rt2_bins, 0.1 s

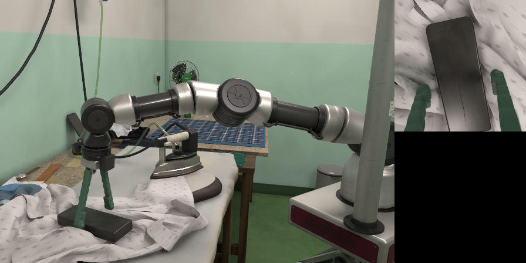R 369 671 48, 8 4 -100, 51 -86 1, 96. Camera -440 914 474, 80 -55 -24, -56 -83 2

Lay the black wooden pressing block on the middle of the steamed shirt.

0 127 126 142 128 128 128 0
